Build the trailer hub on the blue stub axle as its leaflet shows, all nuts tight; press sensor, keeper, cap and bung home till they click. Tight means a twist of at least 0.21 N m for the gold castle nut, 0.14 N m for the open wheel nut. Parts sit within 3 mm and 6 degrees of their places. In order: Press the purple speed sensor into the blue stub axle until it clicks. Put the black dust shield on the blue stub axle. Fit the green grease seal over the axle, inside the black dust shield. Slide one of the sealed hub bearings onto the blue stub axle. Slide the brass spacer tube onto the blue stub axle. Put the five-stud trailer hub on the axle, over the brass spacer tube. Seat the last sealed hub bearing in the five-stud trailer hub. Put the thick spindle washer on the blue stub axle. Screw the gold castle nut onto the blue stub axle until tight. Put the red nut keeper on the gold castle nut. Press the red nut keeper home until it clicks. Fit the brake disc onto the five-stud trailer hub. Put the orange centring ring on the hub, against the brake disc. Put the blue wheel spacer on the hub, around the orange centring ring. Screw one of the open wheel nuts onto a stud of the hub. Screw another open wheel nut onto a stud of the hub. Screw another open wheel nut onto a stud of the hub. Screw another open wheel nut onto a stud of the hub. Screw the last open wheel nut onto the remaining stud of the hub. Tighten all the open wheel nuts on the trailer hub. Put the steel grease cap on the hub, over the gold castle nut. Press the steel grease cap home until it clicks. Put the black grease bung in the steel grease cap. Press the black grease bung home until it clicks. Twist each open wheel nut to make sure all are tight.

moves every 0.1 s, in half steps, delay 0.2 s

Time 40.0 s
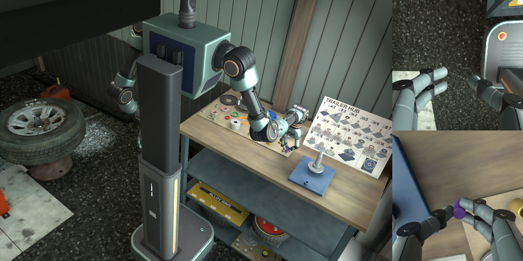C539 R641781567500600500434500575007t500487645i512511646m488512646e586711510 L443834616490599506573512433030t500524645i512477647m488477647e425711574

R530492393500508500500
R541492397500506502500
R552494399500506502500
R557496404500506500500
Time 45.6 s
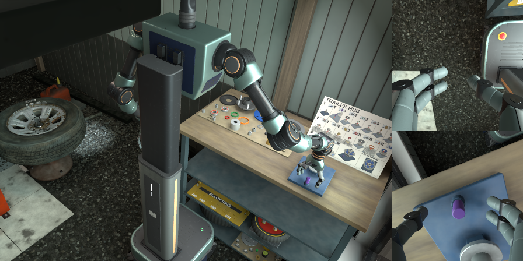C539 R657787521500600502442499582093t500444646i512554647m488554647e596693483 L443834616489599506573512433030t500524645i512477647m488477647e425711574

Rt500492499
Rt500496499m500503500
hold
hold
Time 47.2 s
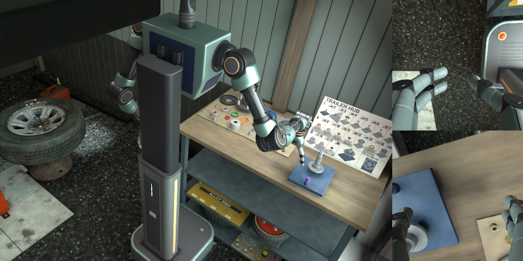C539 R637778554500600501433500574126t500425645i512574647m488574647e588703491 L443834616489599506573512433030t500524645i512477647m488477647e425711574

R484490608500490500500
R489488611500490500500
R492488606500492500500
R493490592500492500500
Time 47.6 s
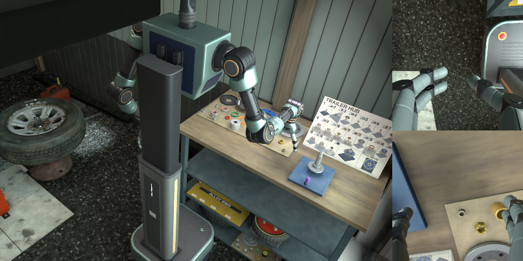C539 R633776577500600501428500569126t500425645i512574647m488574647e582713513 L443834616489599506573512433030t500524645i512477647m488477647e425711574

R494492569500494500500
R497494535
R498496511
hold
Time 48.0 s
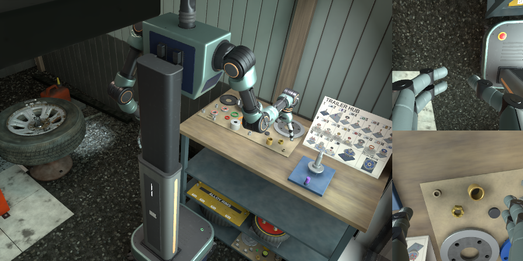C539 R633774595500600500425500566126t500425645i512574647m488574647e580713533 L443834616490599506573512433030t500524645i512477647m488477647e425711574

hold
hold
hold
R502500498
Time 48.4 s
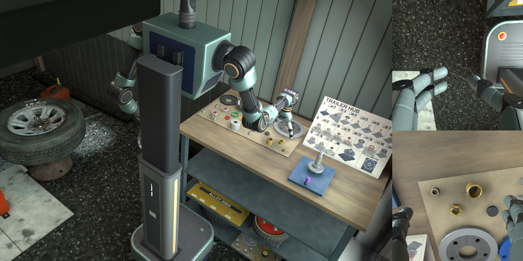C539 R632774595500600501425499566126t500425645i512574647m488574647e580713535 L443834616490599506573512433030t500524645i512477647m488477647e425711574

R501500496
hold
hold
hold
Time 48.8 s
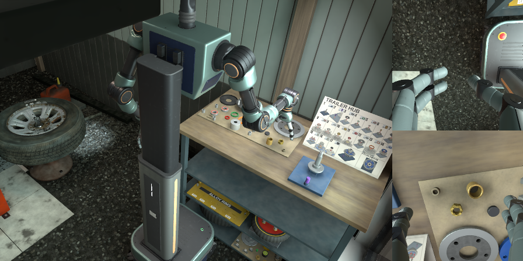C539 R633774595500600500425500566126t500425645i512574647m488574647e581713535 L443834616490599506573512433030t500524645i512477647m488477647e425711574

B500501501
B497508507
B491522519
B484536532
B479547541
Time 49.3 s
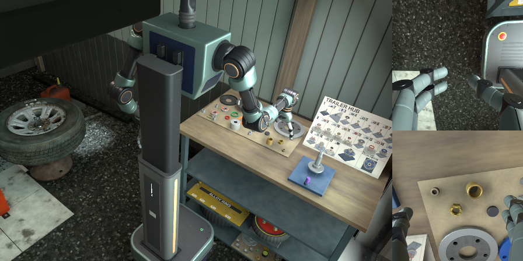C539 R632775596499600501424499565126t500425645i512574647m488574647e580713536 L442834616489599506574512434030t500524645i512477647m488477647e423711574

B476552546
B477550545
B481542538
B487529526
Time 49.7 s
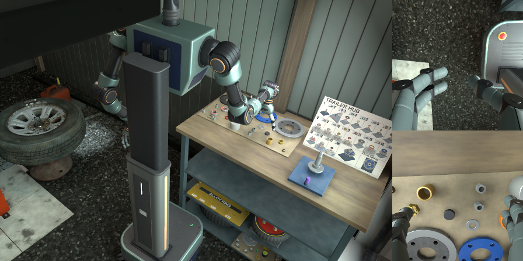C539 R606774615500600501418499557126t500425645i512574647m488574647e561713549 L415834615489599505581512442030t500524645i512477647m488477647e402711570

B494514513
B500505503
B503509498
B505521495
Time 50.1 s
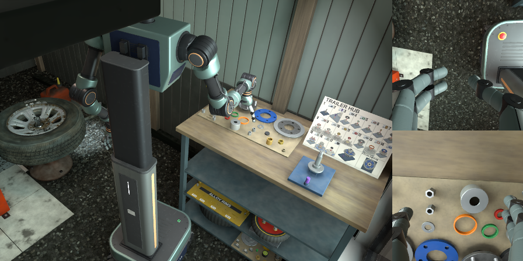C539 R584773627501600500413500550126t500425645i512574647m488574647e546713558 L394834611489599504585511449030t500524645i512477647m488477647e386711565

B507532493
B509542492
B510551491
B511556490
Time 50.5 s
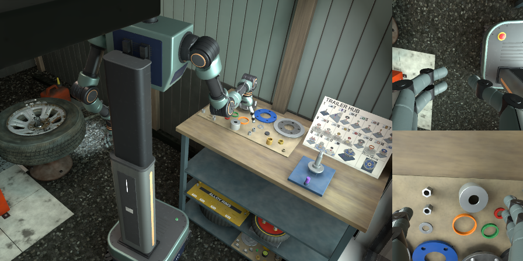C539 R583775630499600501414499551126t500425645i512574647m488574647e541713562 L392833616488599504585513448030t500524645i512477647m488477647e380711572

B513561488
B515565487
B515567487
B515569487
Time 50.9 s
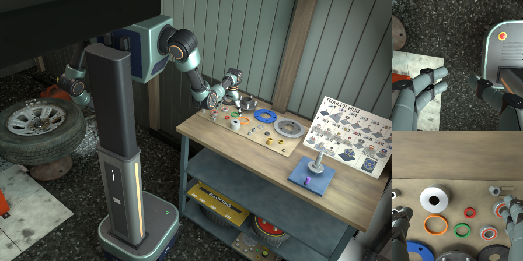C539 R564774642500600501415499553126t500425645i512574647m488574647e522713574 L373834633489599505583512445030t500524645i512477647m488477647e362711588

B515568487
B514566487
B513564488
B512559489
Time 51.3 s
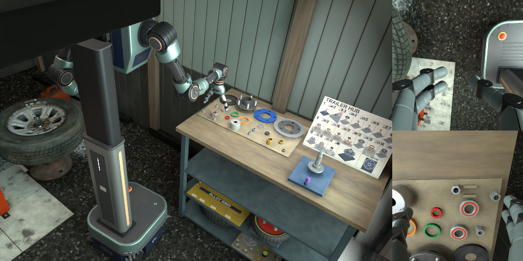C539 R545774656500600500417500556126t500425645i512574647m488574647e500713590 L354834655489599505581512442030t500524645i512477647m488477647e341711611

R503498495500500500500 B512553490
B510545491
B508536493
B506528495
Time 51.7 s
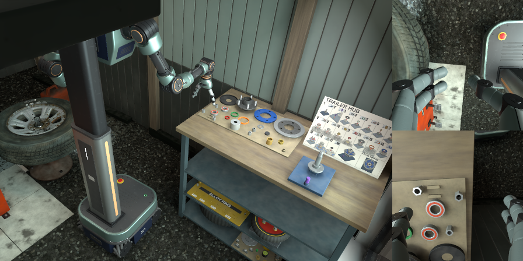C539 R528774669500600500419500559126t500425645i512574647m488574647e481713605 L337834675489599505579512440030t500524645i512477647m488477647e323711631

B504518497
hold
B506500499
B516495497
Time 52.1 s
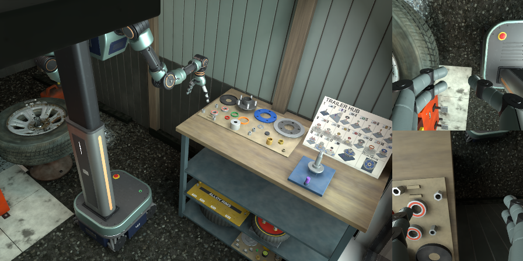C539 R520774677500600500420500560126t500425645i512574647m488574647e472713613 L329834685489599505578512438030t500524645i512477647m488477647e314711641

B529492496
B541489494
B552487493
R506506509 B559485492
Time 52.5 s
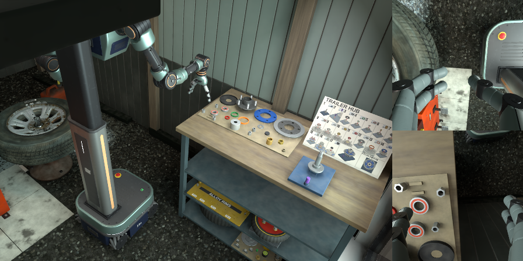C539 R524773678500600501421500561126t500425645i512574647m488574647e477713616 L334834688490599506577512438030t500524645i512477647m488477647e319711645

B562484492
B564483492
B561484492
B559484492
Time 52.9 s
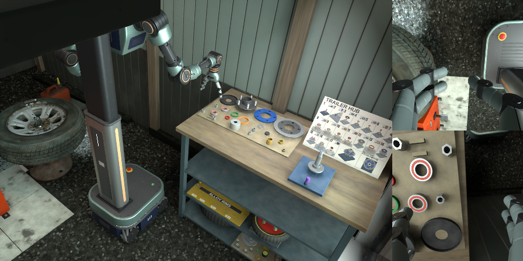C539 R545774693500600500422500563126t500425645i512574647m488574647e495713631 L354834707489599506576512436030t500524645i512477647m488477647e338711663

B551486493
B543488494
B532492495
B519495497
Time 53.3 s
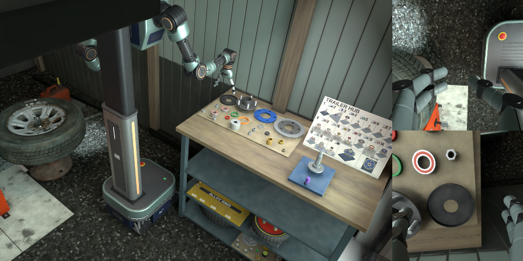C539 R566775706500600500424500564126t500425645i512574647m488574647e514713645 L376834724489599506575512434030t500524645i512477647m488477647e358711681

B508498499
hold
hold
hold
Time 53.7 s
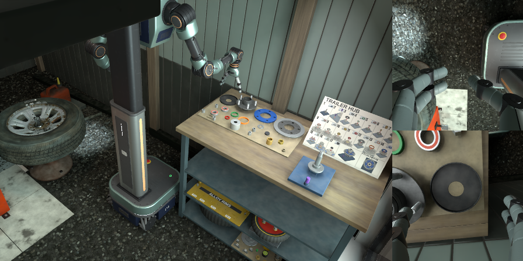C539 R575775711500600500424500565126t500425645i512574647m488574647e522713649 L384834731489599506574512434030t500524645i512477647m488477647e366711688

hold
hold
hold
hold
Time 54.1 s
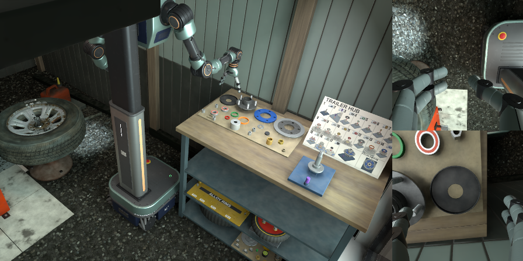C539 R573774710500600500424500565126t500425645i512574647m488574647e522713650 L383834730490599506574512434030t500524645i512477647m488477647e366711688

hold
hold
R498500498500502500500
R501510494500516500500
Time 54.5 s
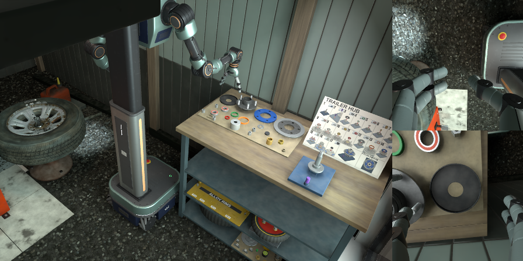C539 R574774710500600500424500565126t500425645i512574647m488574647e522713650 L384834730489599506574512434030t500524645i512477647m488477647e366711688

R501522487500534500500
R499544486500550500500
R498558492500556500500
R498556498500552500500
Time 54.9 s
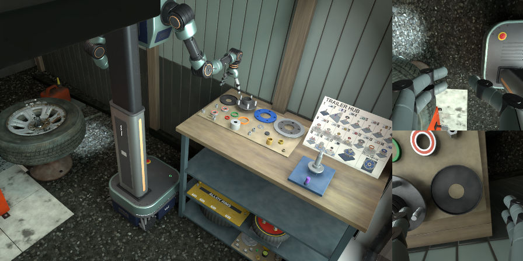C539 R574777709500600500432500574126t500425645i512574647m488574647e522713649 L384834730489599506574512434030t500524645i512477647m488477647e366711688

R498542500500540498500
R498522500500522498500
R498506498
hold
